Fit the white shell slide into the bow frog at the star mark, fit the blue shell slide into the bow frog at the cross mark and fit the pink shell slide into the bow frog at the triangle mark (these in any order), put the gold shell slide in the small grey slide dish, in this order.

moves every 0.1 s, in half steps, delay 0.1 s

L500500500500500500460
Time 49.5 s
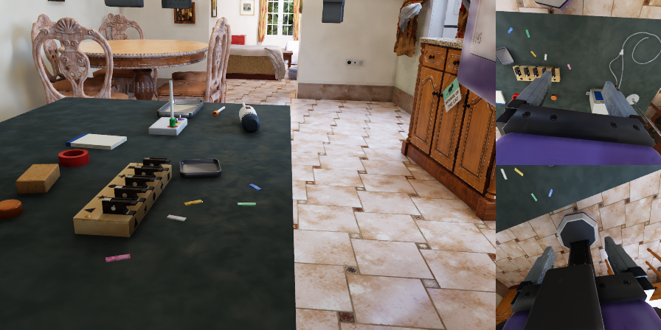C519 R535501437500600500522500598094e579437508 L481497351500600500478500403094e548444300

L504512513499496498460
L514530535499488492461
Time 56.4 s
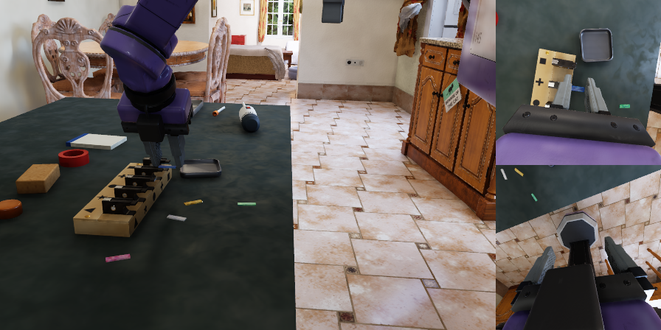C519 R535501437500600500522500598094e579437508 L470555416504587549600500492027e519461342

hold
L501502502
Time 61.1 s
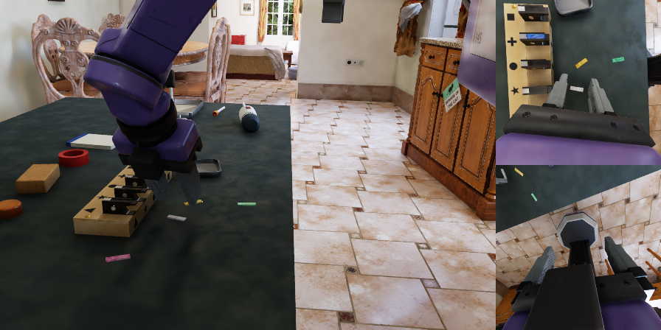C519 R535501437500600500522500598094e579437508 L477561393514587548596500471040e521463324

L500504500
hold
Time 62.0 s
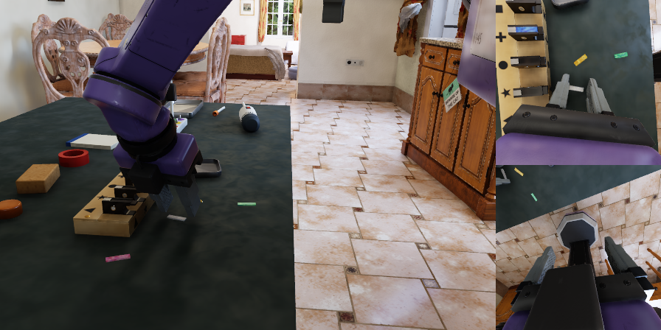C519 R535501437500600500522500598094e579437508 L478565393516586548595500469034e520467324

L500504500
hold
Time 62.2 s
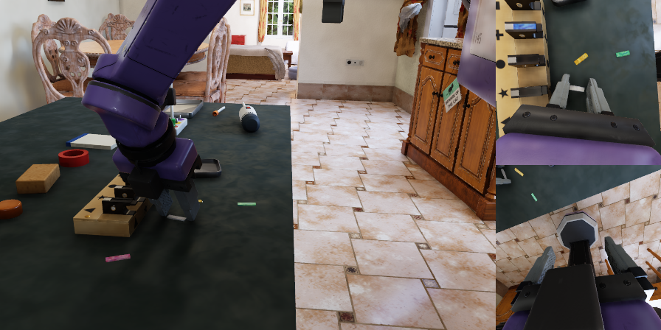C519 R535501437500600500522500598094e579437508 L478566393516586548595500468034e520468324

hold
L500504500498500501491
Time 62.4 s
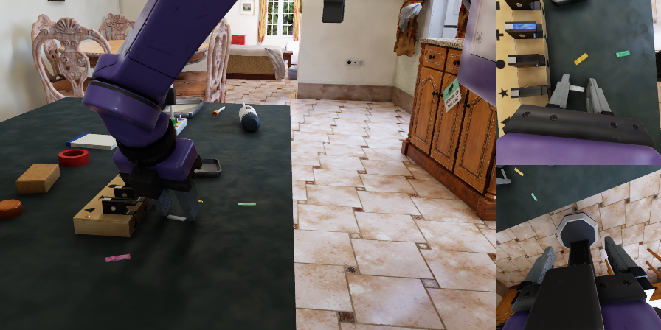C519 R536501437500600500522500598094e579437508 L478566393516586548595500468034e520468324

hold
hold
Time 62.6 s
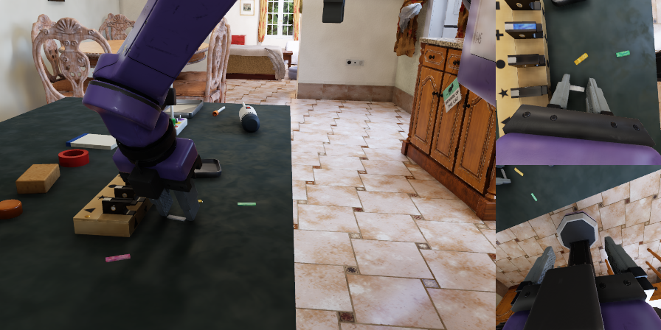C519 R536501437500600500522500598094e579437508 L477566393516587548595500469027e520468324

hold
hold
L501504502492500503500
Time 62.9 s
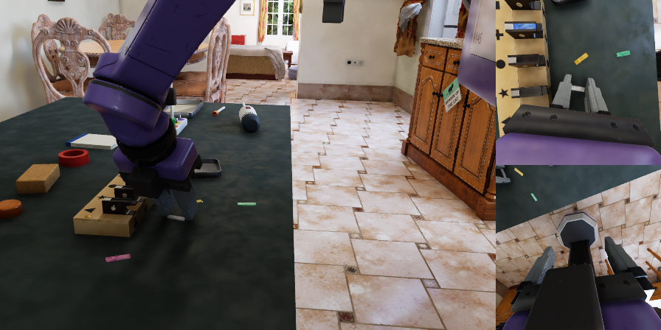C519 R536501437500600500522500598094e579437508 L477566393516587547595500469027e520467324

L503500501489500504500
L506474500494500502500
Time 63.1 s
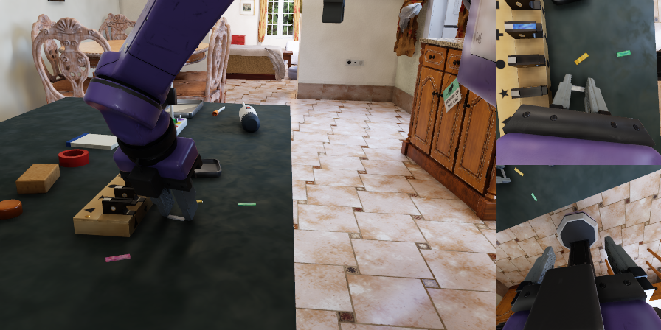C519 R536501437500600500522500598094e579437508 L477566393515588545595500468027e520467325

L506442500506498498500
L488420502509486497500
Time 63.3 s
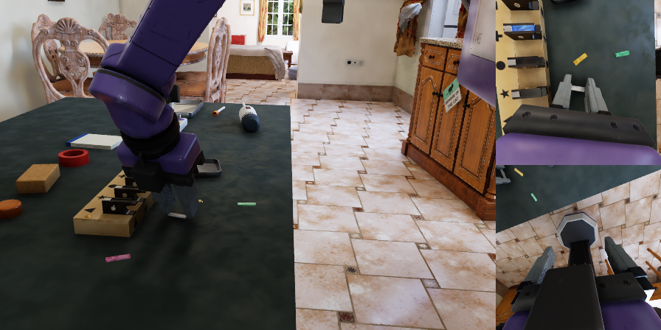C519 R535501437500600500522500598094e579437508 L478564393514589544595500469027e520465326

L468422505506474498500
L453454510502466499500
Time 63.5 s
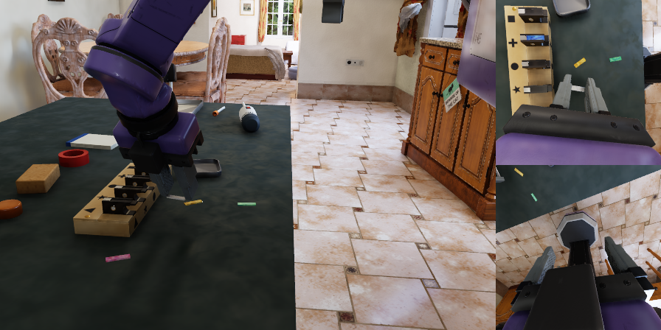C519 R535501437500600500522500598094e579437508 L477557393513587547596500473027e522461324

L449490511500466500500
L463514508500476500500
